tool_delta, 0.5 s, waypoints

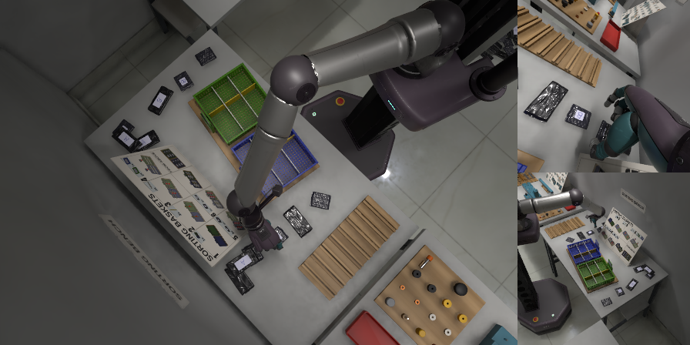R 32 1094 -15, 0 100 0, 58 0 -81, 43, tips 15 8 120, 15 88 122, 6 44 75, -10 40 66, -21 39 60. Base. Camera 1972, 0 99 16, 100 0 0

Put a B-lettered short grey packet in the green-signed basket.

R497535555500500486485t500512497i500488497m500500496r500500497l500501498 B500500500
